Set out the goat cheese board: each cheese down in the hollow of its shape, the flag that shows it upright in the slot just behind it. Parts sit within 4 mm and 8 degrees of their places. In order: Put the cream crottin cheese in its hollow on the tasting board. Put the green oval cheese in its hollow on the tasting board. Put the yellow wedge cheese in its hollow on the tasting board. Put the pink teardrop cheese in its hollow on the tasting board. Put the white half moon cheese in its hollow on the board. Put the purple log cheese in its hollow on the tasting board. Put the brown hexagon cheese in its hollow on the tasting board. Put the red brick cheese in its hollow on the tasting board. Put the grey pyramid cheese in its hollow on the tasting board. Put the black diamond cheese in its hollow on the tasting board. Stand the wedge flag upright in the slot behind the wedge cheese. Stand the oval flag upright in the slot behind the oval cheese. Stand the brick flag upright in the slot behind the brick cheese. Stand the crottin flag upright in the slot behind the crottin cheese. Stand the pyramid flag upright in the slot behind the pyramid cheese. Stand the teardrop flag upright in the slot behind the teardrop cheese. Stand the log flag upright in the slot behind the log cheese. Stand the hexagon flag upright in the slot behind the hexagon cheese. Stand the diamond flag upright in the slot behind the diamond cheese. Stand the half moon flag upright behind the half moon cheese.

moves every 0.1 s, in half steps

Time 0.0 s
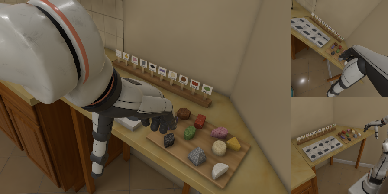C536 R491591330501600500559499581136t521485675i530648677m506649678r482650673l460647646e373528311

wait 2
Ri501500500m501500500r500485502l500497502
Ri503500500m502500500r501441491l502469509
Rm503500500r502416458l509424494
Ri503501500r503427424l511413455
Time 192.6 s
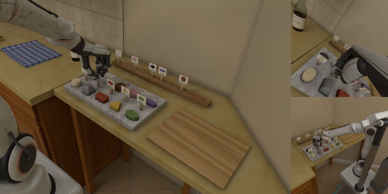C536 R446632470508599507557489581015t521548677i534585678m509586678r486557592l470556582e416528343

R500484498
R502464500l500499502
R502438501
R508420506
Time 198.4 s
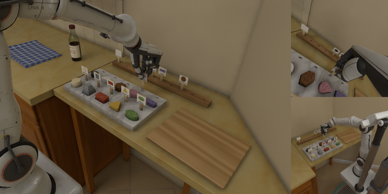C536 R499627466505600507561491578000t521555676i533576678m508577677r486560580l469559572e425530353

hold
hold
R500500498502502500500
R499506496504506499500
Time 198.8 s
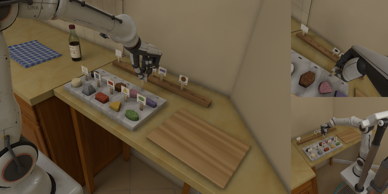C536 R499628466506600508562491578000t521555676i533576678m508577677r486560580l469559572e425530352

R499508494504508499500
R499508496
R500510498
R500512498
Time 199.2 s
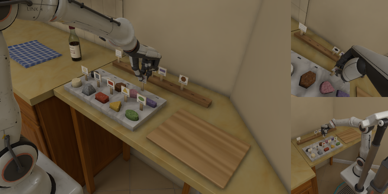C536 R499630465506599509565490576000t521555676i533576678m508577677r486560580l469559572e425530352

R500510498
R500508498
R500508498t501505499i500497499m500498499
R500504498t500501500i500499500m500499500
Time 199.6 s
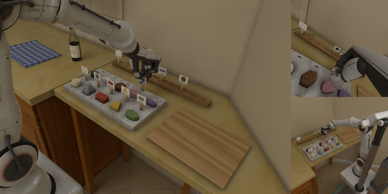C536 R499633465506599508565490576000t521555676i533576678m508577677r486560580l469559572e426530353

Rt500499500i500501500m500501500
Rt500499500i499502500m500502500
R501500498t500498500i500503500m500503500
Rt500498500i500503500m500503500
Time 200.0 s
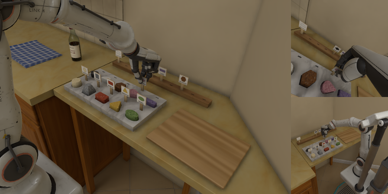C536 R499633465506599509565489576005t520553677i533578678m508580678r486560580l469559572e426530353

R500498498t500495500i500508500m500505500r500498503l500499502
Rt501496500m500505500r500498509l501497508
Ri500505500l500499506
Rr500499505l500499504
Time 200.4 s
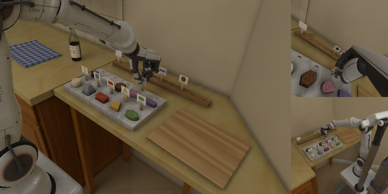C536 R499633465506599509565489576015t521549677i533585678m508585678r486558588l469557579e426530353

Rt500499500r500500503l501498504
Rr500500503l501498504
Rr500500503l501498504
Rr500500503l501500503
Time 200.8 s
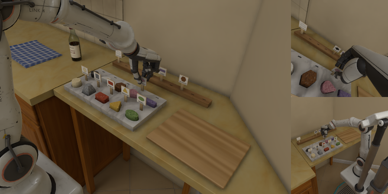C536 R499633465506599509565489576016t521548677i533585678m508585678r486557591l469555583e426530353

Rr500500503
Rr500500502
hold
hold
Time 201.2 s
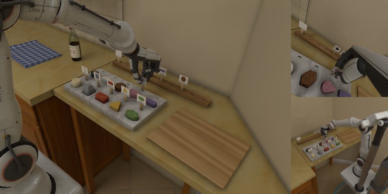C536 R499633465506599509565489576016t521548677i533585678m508585678r486557594l470555584e426530353

hold
R500478498
R500454498
R502426500
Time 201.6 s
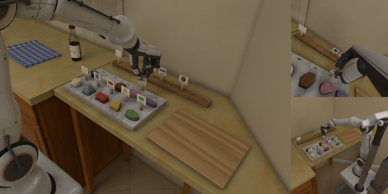C536 R499626465506599509565489576016t521548677i533585678m508585678r486557594l470555584e425529352

R507414504
R532430529
R558462555497498503500
R572492572495496503500
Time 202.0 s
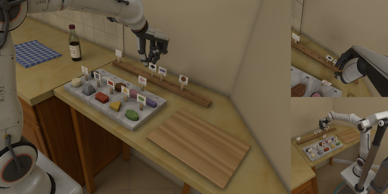C536 R508614474505600507564492576016t521548677i533585678m508585678r486557594l470555584e428531356

R575504574
R571522566500496500500
R562536556500496500500
R541546537
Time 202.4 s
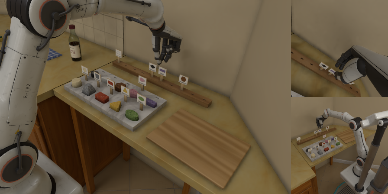C536 R522619488503600504562495579016t521548677i533585678m508585678r486557594l470555584e442539373

R517542516502500500500
R505524503
hold
hold
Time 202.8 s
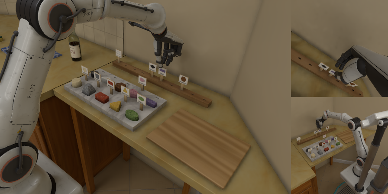C536 R523624489503600505562494578016t521548677i533585678m508585678r486557594l470555584e444542376

hold
R500516498
R500530498
R500536500
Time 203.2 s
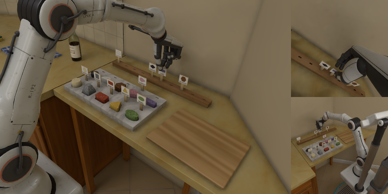C536 R523628489503600505562494578016t521548677i533585678m508585678r486557594l470555584e445542376

R500528500t500503500i501497500m500498500
R500520498t500505500i501494500m500496500
R500512498t500505500
Rt500505500i500494500m500496500
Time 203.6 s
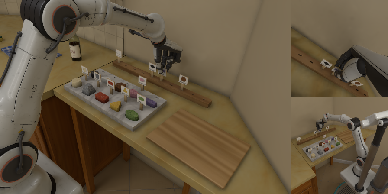C536 R523633490503600505562494578007t521552677i534580678m508581678r486557594l470555584e445543378

R500500498t500505500i500494500m500496500
Rt500505500i500494500m500496500
Rt500500499i499498499m500496500
Rt500500499i499499499m500495500
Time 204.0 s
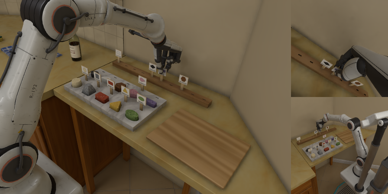C536 R523633490503600505562494578002t521554677i534576679m509577678r486557594l470555584e445543378

Rt500505499i499496499m500500499
R500496498t501510498i499494499m500500499r500500498l500501498
R500488498t501513496i499493498m500499498r500500496l501500496
R501478496t501513496m500496498r500500496l501501496
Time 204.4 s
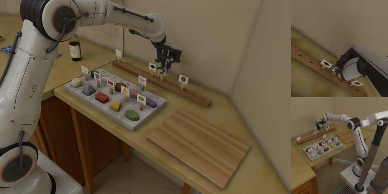C536 R523632490503600505562494578000t521555677i534575679m509578677r486557591l470555582e445543377

R499464490t501512496i498493497r500500496l501501496
R496460478t501511497r500500496l501501496
R491468449501500498500i498494498r500501496
R483484418r500501496l500501497
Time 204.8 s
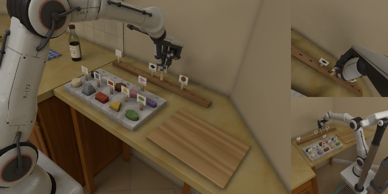C536 R522625482505600506562492578000t521556677i534575679m509578677r486558586l471557577e442539372

R481492402r500501496l500501497
R480498398500500500500
R480502400500500500500r499501496l500501497
R482504406500500500500
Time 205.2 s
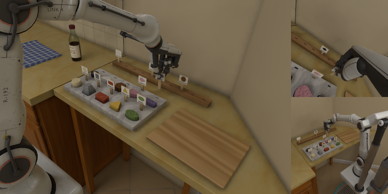C536 R518625460506600508562490578000t521556677i534575679m509578677r486559582l470558574e432532357

R485510427
R490516455r500502498l500501499
R496514478
hold
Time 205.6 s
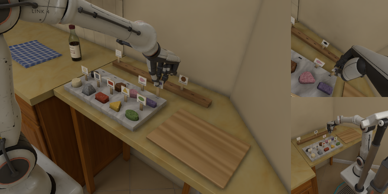C536 R516627452506600508562490578000t521556677i534575679m509578677r486560580l469559572e428530350

hold
hold
R500500498500504500500
R500502498502514501500
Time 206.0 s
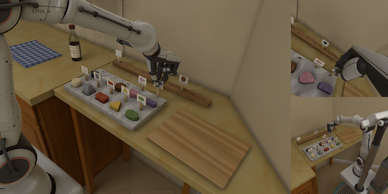C536 R516628452505600507564491576000t521556677i534575679m509578677r486560580l469559572e428530351

R498504499502516501500
R498508499
R500510498
R500510498
